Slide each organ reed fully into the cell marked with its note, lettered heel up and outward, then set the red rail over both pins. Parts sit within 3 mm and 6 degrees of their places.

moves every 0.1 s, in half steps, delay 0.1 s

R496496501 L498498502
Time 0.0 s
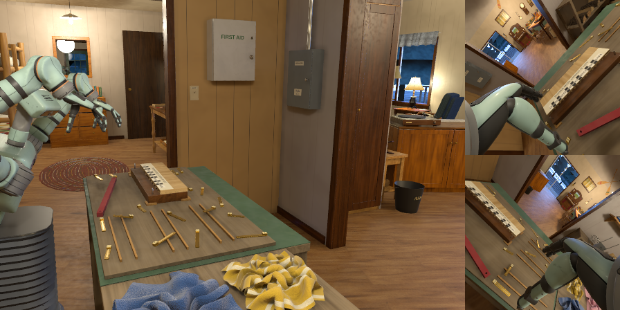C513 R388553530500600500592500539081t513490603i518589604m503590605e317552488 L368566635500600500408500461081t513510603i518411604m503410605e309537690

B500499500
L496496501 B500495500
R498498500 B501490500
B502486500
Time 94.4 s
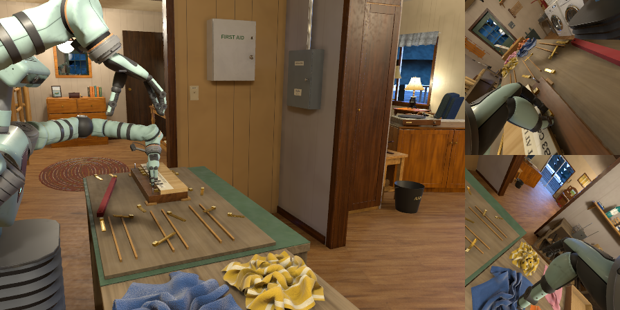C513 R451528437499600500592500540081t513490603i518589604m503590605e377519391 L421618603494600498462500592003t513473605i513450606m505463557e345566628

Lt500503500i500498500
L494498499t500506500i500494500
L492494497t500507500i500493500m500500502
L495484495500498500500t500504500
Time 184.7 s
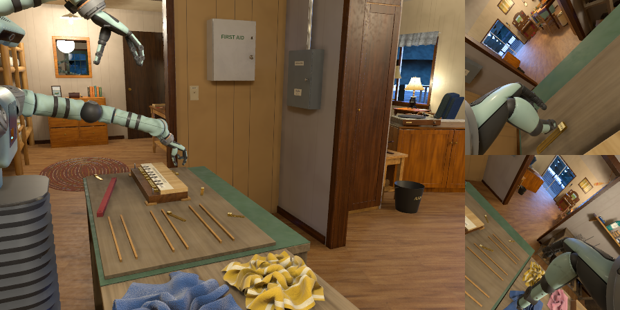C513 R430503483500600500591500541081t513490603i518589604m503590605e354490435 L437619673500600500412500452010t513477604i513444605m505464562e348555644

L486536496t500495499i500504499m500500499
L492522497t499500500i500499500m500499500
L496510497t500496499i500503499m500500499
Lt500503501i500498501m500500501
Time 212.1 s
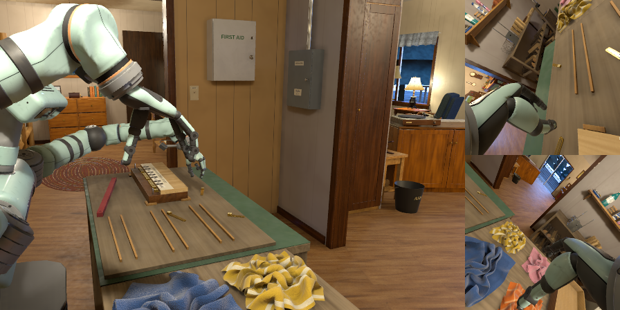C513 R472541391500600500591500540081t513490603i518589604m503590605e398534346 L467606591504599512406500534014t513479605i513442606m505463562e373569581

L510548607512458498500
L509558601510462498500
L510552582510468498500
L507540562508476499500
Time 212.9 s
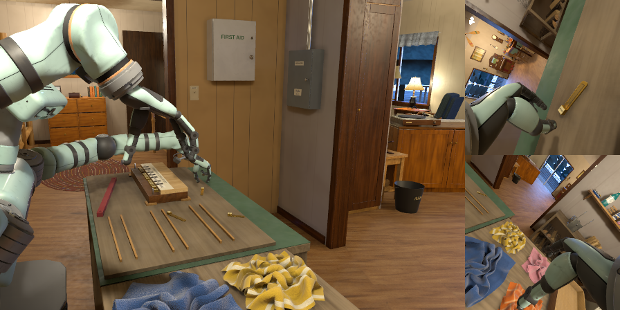C513 R472541391500600500591500540081t513490603i518589604m503590605e398534345 L470621621499597522400499496014t513479605i513442606m505463562e383577578

hold
hold
hold
L499496496
hold
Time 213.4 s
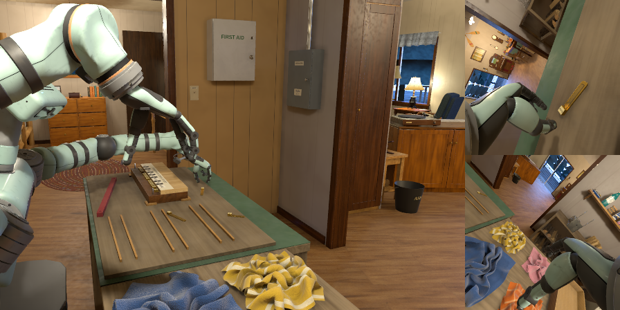C513 R472541391500600500591500540081t513490603i518589604m503590605e398534345 L470621621499597523400499496014t513479605i513442606m505463562e383577578

L499496496
hold
hold
hold
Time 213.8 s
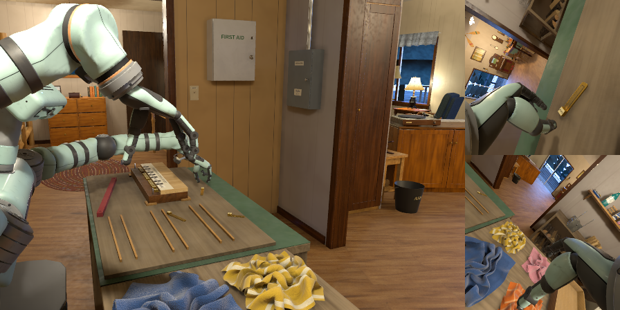C513 R472541391500600500591500540081t513490603i518589604m503590605e398534345 L470621620499597523400499496014t513479605i513442606m505463562e383577577

L496510485t500498500i500502500
L496524475500500498500
L497526481
L497520491
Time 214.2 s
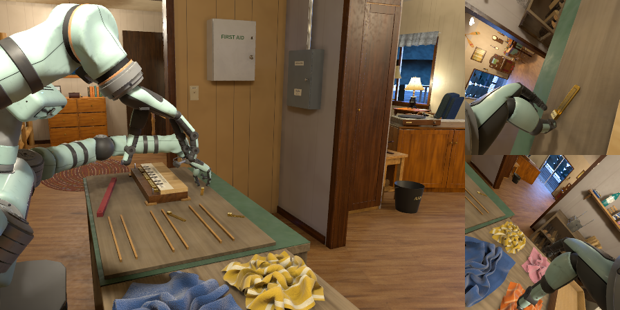C513 R472541391500600500591500540081t513490603i518589604m503590605e398534345 L470625617499597523400500496012t513478605i513444606m505463562e380578579

L497512495
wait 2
Li500501499
hold
L498498500t499495500i500507500
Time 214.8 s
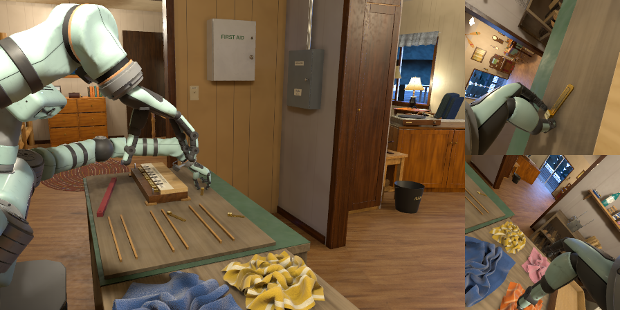C513 R472541391500600500591500540081t513490603i518589604m503590605e398534345 L470627617499597523400500496011t513478605i513445605m505463562e380579579

L498500500t500494500i500504500
Li500505500
Lt500493500i501507500
Lt500492499
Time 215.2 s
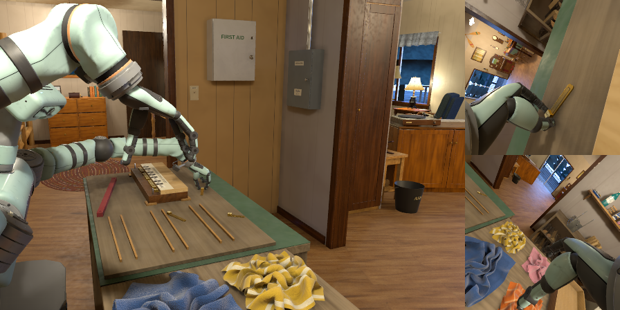C513 R472541390500600500591500540081t513490603i518589604m503590605e398534345 L470627617499597523400500496006t513475605i513449605m505463562e380579579

Lt500492499i501506500
L498494500t501494498i501505498
L498480500t501491497i501507497m500500498
L496454499t501493498m500500497
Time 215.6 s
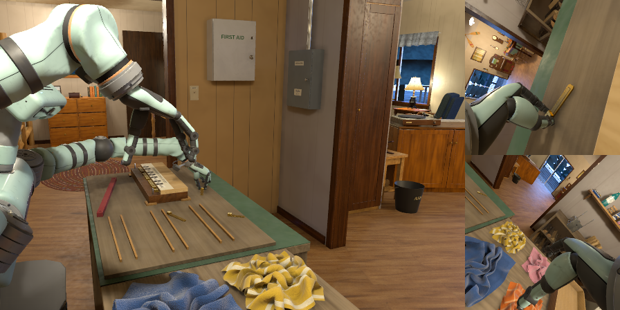C513 R472541391500600500591500540081t513490603i518589604m503590605e398534345 L470625617499597523400500497002t512472605i514452606m505463562e380578579

L492426499500498500500i501506498
L486408496500492500500m500500497e496454499
L481402495500486500500e490446498
L466414495500474500500
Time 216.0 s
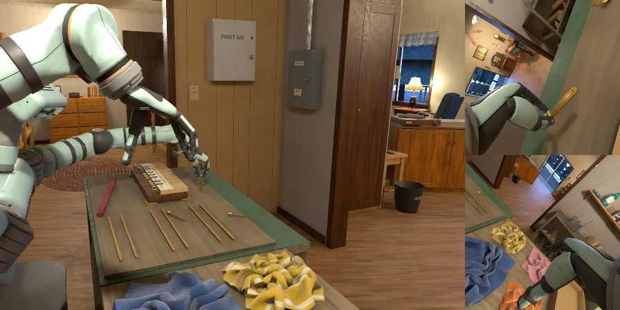C513 R472541391500600500591500540081t513490603i518589604m503590605e398534346 L468608617498597523400500491002t512472605i514452606m505463558e377569580

L448438494500460500500
L430466493502448500500
L420482492502440502500
L414492491500436502500
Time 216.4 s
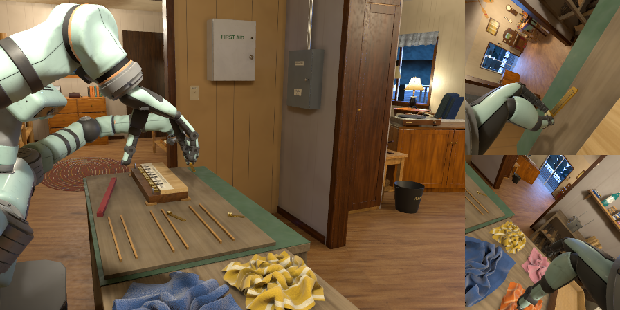C513 R472541391500600500591500540081t513490603i518589604m503590605e398534345 L456599616491597522408500461002t512472605i514452606m505463558e368562582

L414494491500434502500
L414494491502432502500t501493498i501508498m500500499
L414496491502432502500
L412498493499434504500m500500498
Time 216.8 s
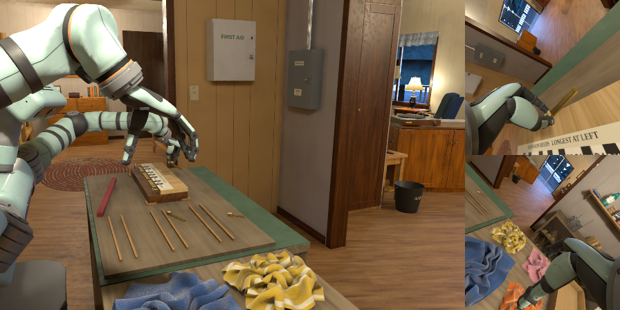C513 R472541391500600500591500540081t513490603i518589604m503590605e398534346 L435599613480597515443501418002t512472605i514452606m505463557e355556583

L412498493499434504500
L412500493499432504500
L412502493499432504500
L412504491499434504500
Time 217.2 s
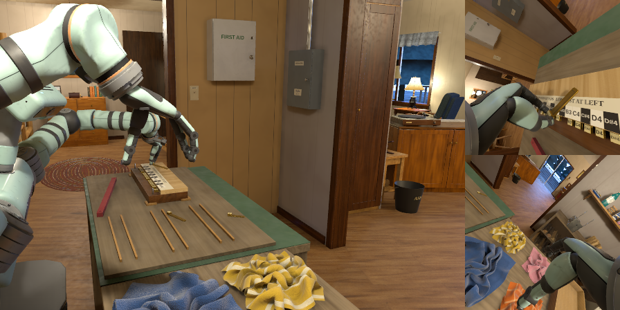C513 R472541391500600500591500540081t513490603i518589604m503590605e398534346 L415599611475597503490501401002t512472605i514452606m505463556e349554583

L414506491497436504500
L424520492497442504500
L438542495497452504500
L454560495497468504500
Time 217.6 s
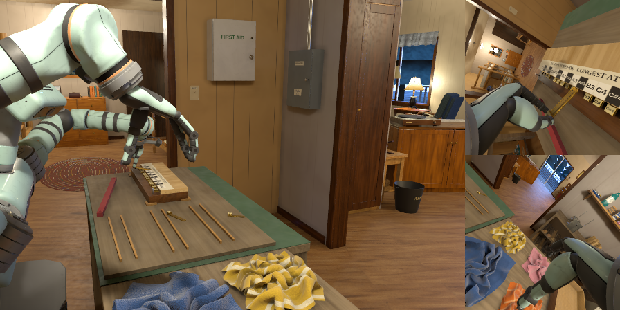C513 R472541391500600500591500540081t513490603i518589604m503590605e398534346 L399605610474596491532500405002t512472605i514452606m505463556e344554582

L470568495499482504500
L484560498500490502500
L492540497
L494518497
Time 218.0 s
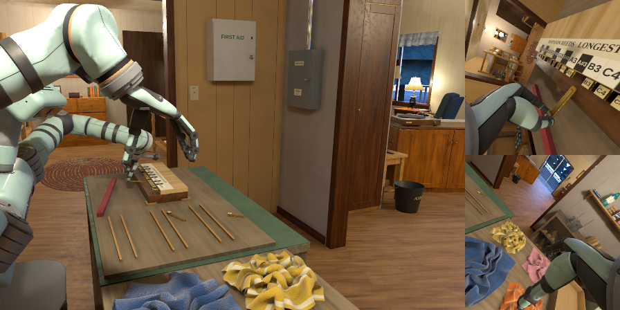C513 R472541391500600500591500540081t513490603i518589604m503590605e398534346 L395617609474596489541500409002t512472605i514452606m505463556e344556583

L496504497t501494499i500506498
Lm500500501
hold
Lt501493498i501506498
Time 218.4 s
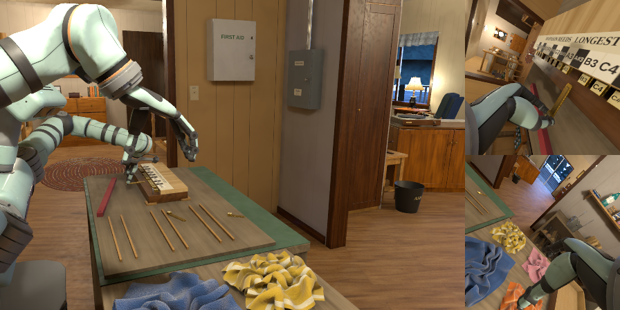C513 R472541391500600500591500540081t513490603i518589604m503590605e398534346 L395619609474596488540500409002t513473605i513452606m505463556e344557583

hold
hold
L504496503
L509496505e516494498
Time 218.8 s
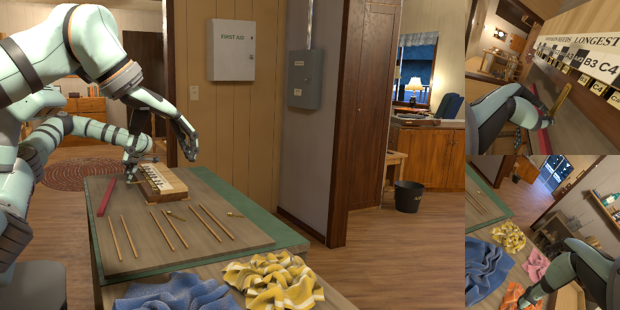C513 R472541391500600500591500540081t513490603i518589604m503590605e398534346 L395619609474596488540500409002t513472605i513452606m505463557e344557583

L515496508
L519496509
L519496509
L517496509
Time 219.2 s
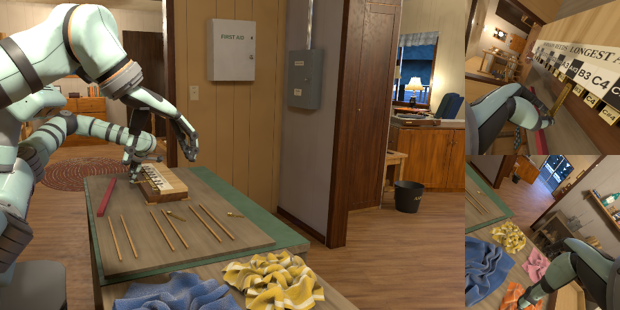C513 R472541391500600500591500540081t513490603i518589604m503590605e398534346 L399618611474596488540500409002t513472605i513452606m505463557e347556583

L510496503
hold
hold
hold
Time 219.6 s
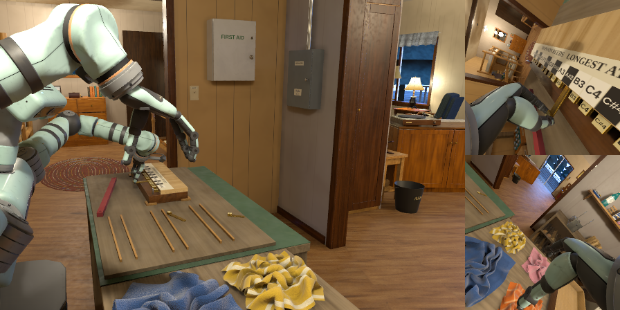C513 R472541391500600500591500540081t513490603i518589604m503590605e398534346 L401618612474596488540500409002t513472605i513452606m505463557e350557583

L498498500
L500498500
L511498506
L523496510
L530496513
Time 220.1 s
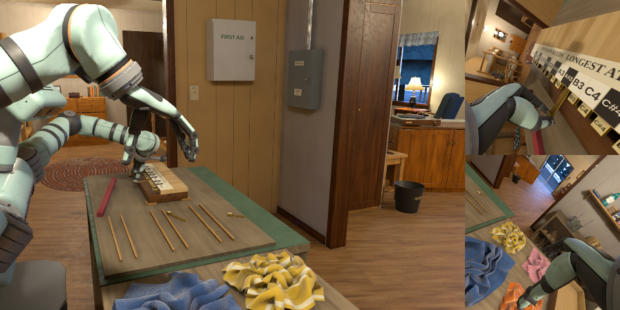C513 R472541391500600500591500540081t513490603i518589604m503590605e398534346 L402618613474596488540500409002t513472605i513452606m505463557e351557583

L534498513
L527498510
L515498506
L506498503
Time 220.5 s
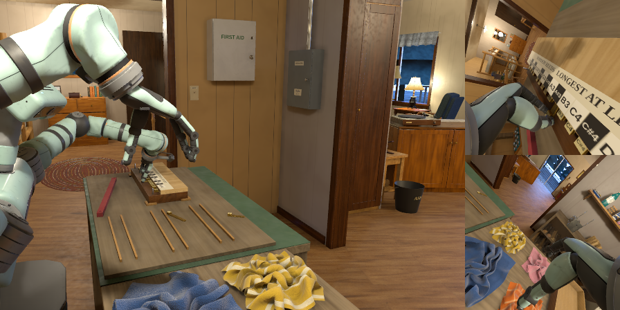C513 R472541391500600500591500540081t513490603i518589604m503590605e398534346 L409618616474596488541500409002t513472605i513452606m505463557e359558583

hold
hold
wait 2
L500498500t501495499i501505499
Lt500498500i500502500
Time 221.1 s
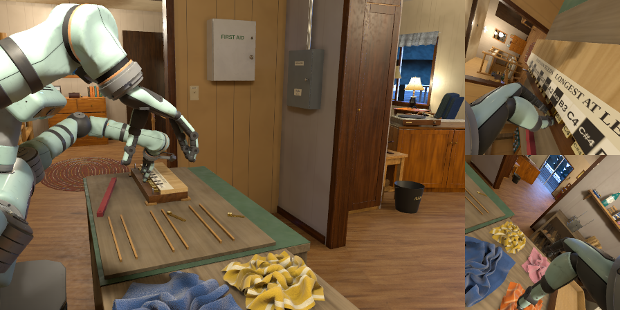C513 R472541391500600500591500540081t513490603i518589604m503590605e398534346 L410618616474596488540500409002t513472605i513452606m505463557e360558583

L500498500t500501500i500499500
Lt500501500
Lt500502499i500498499
L496498499t500502500i499497500
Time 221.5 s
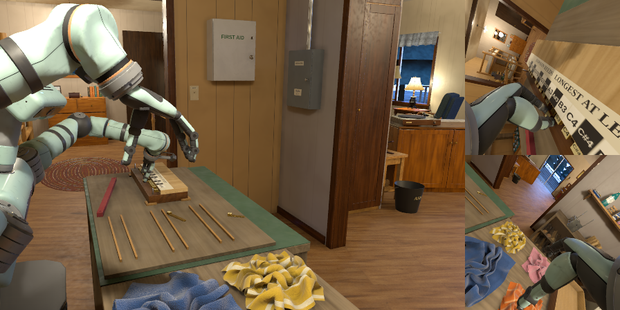C513 R472541391500600500591500540081t513490603i518589604m503590605e398534346 L411618616474596488540500409005t512474605i513451606m505463557e360558582

L488496496t500505499i499492499m500500501
L481496493t500507499i499488499m500500502
L476496498t501504499
L477496507i500496500m500500502
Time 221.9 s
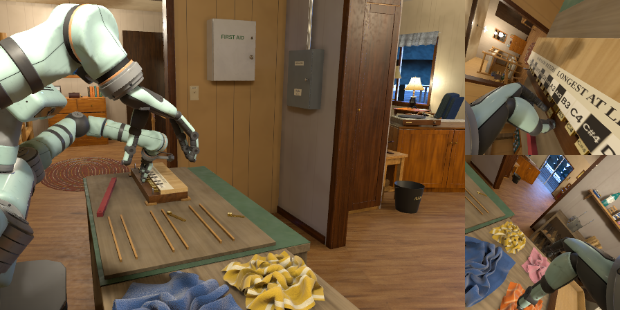C513 R472541391500600500591500540081t513490603i518589604m503590605e398534346 L408618615474596489540500408014t512479604i512443605m505463558e358558583

L486496512t500499500i500501500m500500502
L497496518
L512496516i500502500m500500502
L521498511
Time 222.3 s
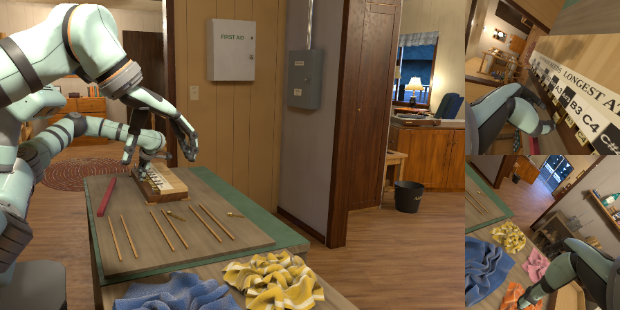C513 R472541391500600500591500540081t513490603i518589604m503590605e398534346 L406618619474596488541500409014t512479604i513442605m505463560e356558583

L517498507m500500502
L510496503
hold
hold
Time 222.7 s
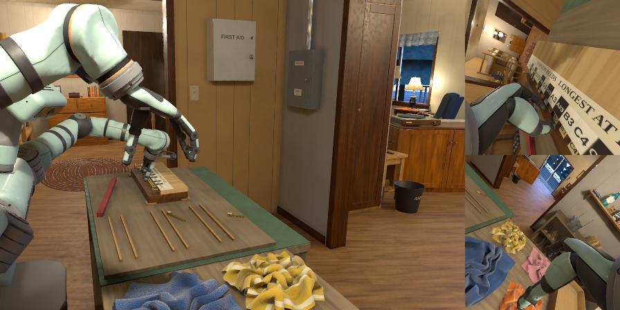C513 R472541391500600500591500540081t513490603i518589604m503590605e398534345 L410618620474596488540500409014t512479604i513442605m505463562e360559583

L499488496
L502476490500502498500
L514462478503506494500
L530452464503508490500
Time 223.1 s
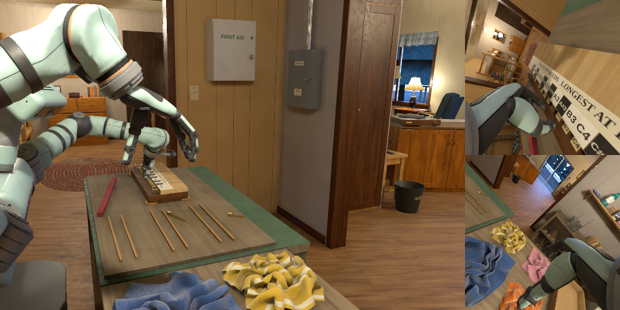C513 R472541391500600500591500540081t513490603i518589604m503590605e398534346 L410615619475596489539500408014t512479604i513442605m505463562e359558583

L550454449506512487500
L569464436507516481500
L580476427505520479500
L583486424505520479500
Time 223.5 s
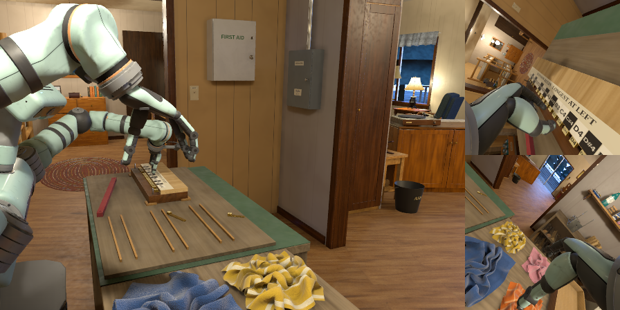C513 R472541391500600500591500540081t513490603i518589604m503590605e398534346 L424607607486599496529500404014t512479604i513442605m505463562e361554581

L583492424505520479500
L582494426504520476500
L582494426502520476500
L580496425502520476500
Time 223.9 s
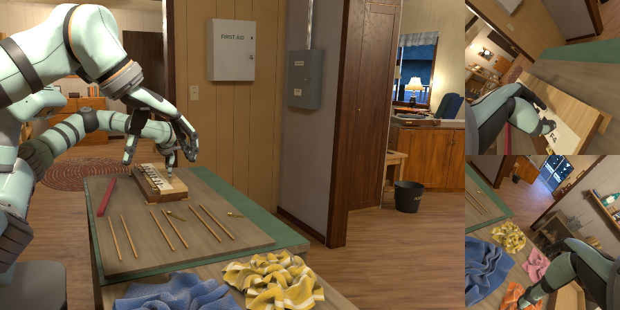C513 R472541391500600500591500540081t513490603i518589604m503590605e398534346 L443606591502600501514500401014t512479604i513442605m505463562e370552578

L582498426502520476500
L582500428500520476500
L582502428500522476500
L582502430500522476500e551510473
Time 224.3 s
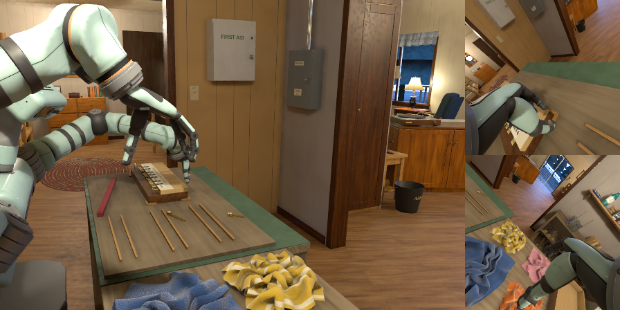C513 R472541390500600500591500540081t513490603i518589604m503590605e398534346 L462606575519598500499500400014t512479604i513442605m505463562e381554574

L580506429497520477500e551516471
L577514433497518477500e551528473
L570534440495518479500e546538477
L559550448497516481500
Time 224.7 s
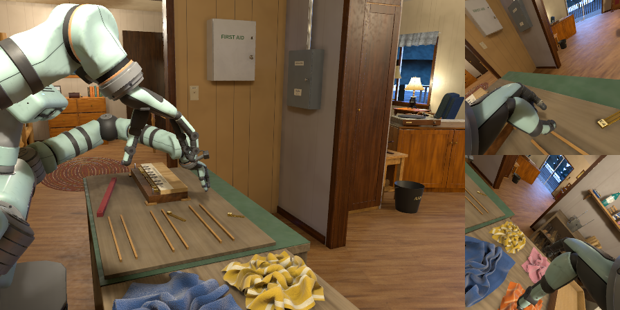C513 R472541390500600500591500540081t513490603i518589604m503590605e398534346 L483610557536593493482500402014t512479604i513442605m505463562e394559566

L544552462498512486500
L530548474498508490500
L514528488
L502508498499502496500
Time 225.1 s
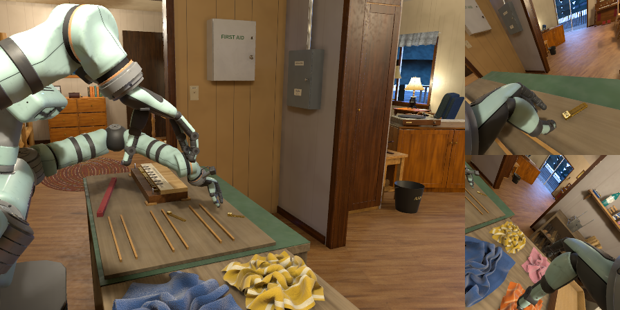C513 R472541390500600500591500540081t513490603i518589604m503590605e398534346 L490620551541590490476500403014t512479604i513442605m505463562e399566564

hold
hold
hold
hold
L497498504
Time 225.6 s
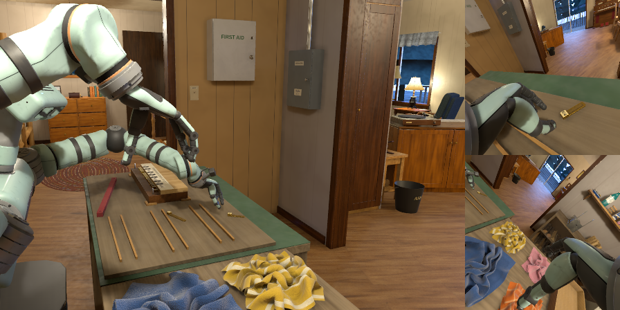C513 R472541390500600500591500540081t513490603i518589604m503590605e398534346 L491620551543590489476500403014t512479604i513442605m505463562e399567564

L495498505
hold
hold
hold
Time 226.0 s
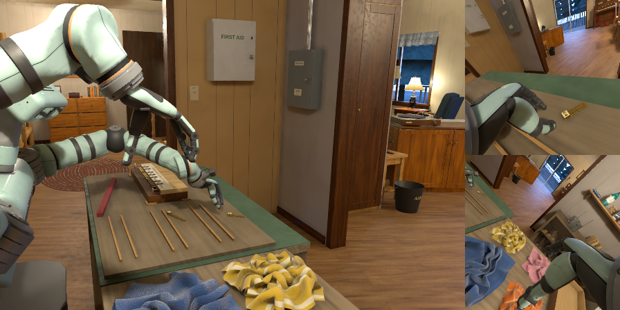C513 R472541390500600500591500540081t513490603i518589604m503590605e398534346 L490620551543590489476500403014t512479604i513442605m505463562e399567564

L515502494500498500500
L530510490500496500500t501496499i501504499m500500499
L532516491500494500500t500498500i500501500m500500501
L526520490i500502500m500501500
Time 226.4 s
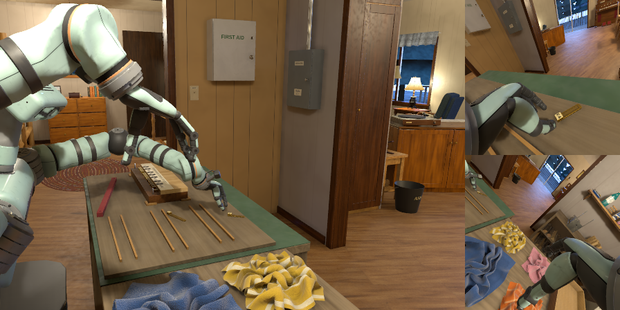C513 R472541390500600500591500540081t513490603i518589604m503590605e398534346 L496623550543590490478499402011t513477604i513444605m505463562e404569560

L513518494t500497500i500503500m500500498
L502514498t500500501i500501500m499500500
L498506502t500498500i500502500m500499500
Lt500501500i500499500m500500502
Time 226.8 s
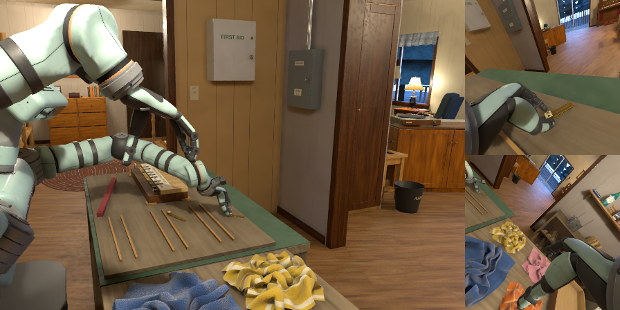C513 R472541390500600500591500540081t513490603i518589604m503590605e398534346 L498627549543590490479500402009t513476604i513445605m505464561e406572558

Lm500500501
hold
L496498501t500498500i500501500
L496500501t500496500i500503500
L498502502
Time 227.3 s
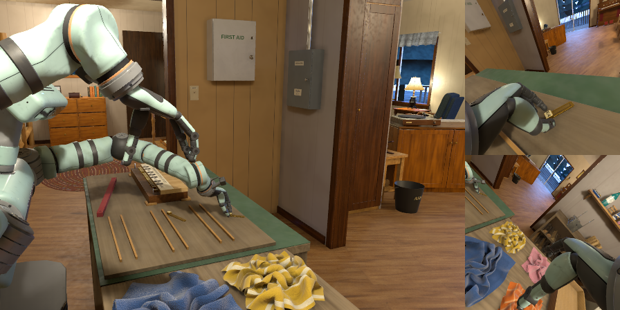C513 R472541390500600500591500540081t513490603i518589604m503590605e398534346 L498627549543590490479500402009t513476604i513445605m505464562e406572558

Lt500496500i500503500
Lt500496500i500503500
Lt500495500i500503500
Lt500495500i500503501
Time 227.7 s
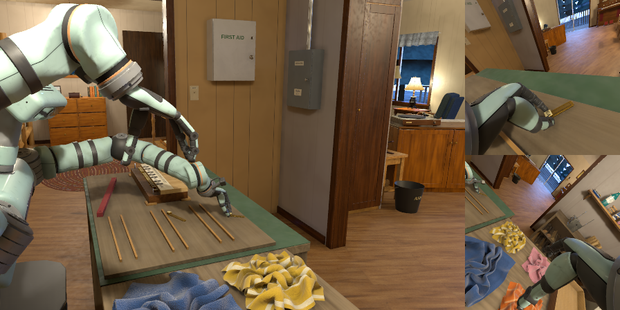C513 R472541390500600500591500540081t513490603i518589604m503590605e398534346 L498627549543590490479500402004t513473605i513449605m505464562e406572558

L498500502t500494500i500504501
L498498502i500499500
L498486502t500494498i500504498m500500499
L498470502i501505498m500500497
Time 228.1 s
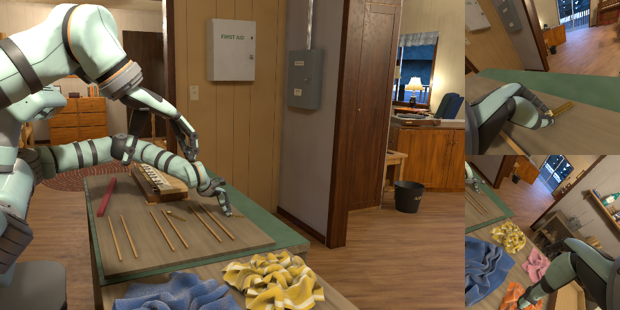C513 R472541390500600500591500540081t513490603i518589604m503590605e398534346 L498627549543590490479500402002t513471606i513449606m505463562e406572558

L498456502t500494498i501508498
L496454499m500500497
L496470499m500500497
Lt501493498
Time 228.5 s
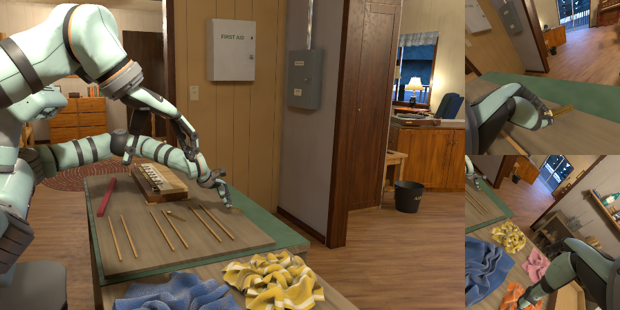C513 R472541390500600500591500540081t513490603i518589604m503590605e398534346 L498619549543590490479500402001t512471605i513450606m505463559e405569558

L498496500
hold
hold
hold
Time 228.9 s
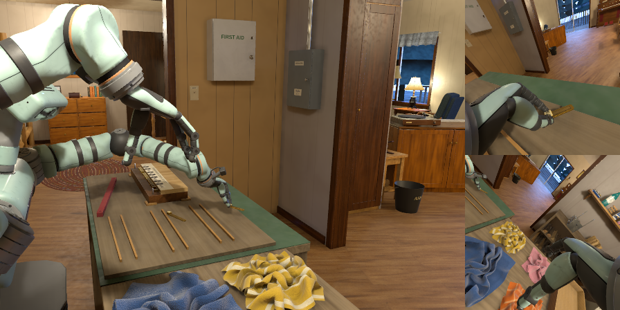C513 R472541390500600500591500540081t513490603i518589604m503590605e398534346 L498619549543590490479500402001t512471605i513450606m505463558e405568558

hold
hold
hold
R496492501 L496490499
R494482499e500482500 L494478499e499494494
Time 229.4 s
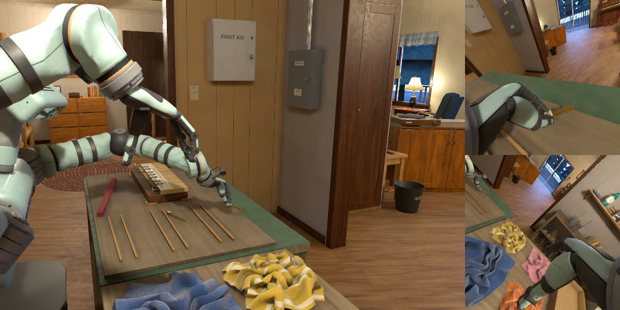C513 R472541390500600500591500540081t513490603i518589604m503590605e398534346 L498619549543590490479500402001t512471605i513450606m505463558e405568558

R490468498500500498500e497466495 L494462501502500498500e495490491
R488454498e497452493 L494450499e494484485
R490448498e502446498 L494446499e495484481
R496444499e504444501 L496444501e495480481
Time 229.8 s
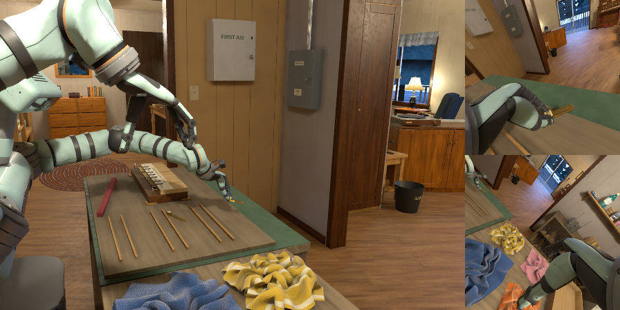C513 R471534390500600501591499540081t513490603i518589604m503590605e396528345 L497611548543590491479501402001t512471605i513450606m505463558e403565557

R500452502e504448499 L498454502e495480479
R499456504e503450496 L500456502e495478479
R498456502e503452496 L498458502500500498500e495476479
R498456502e503454496 L496458499e495474477
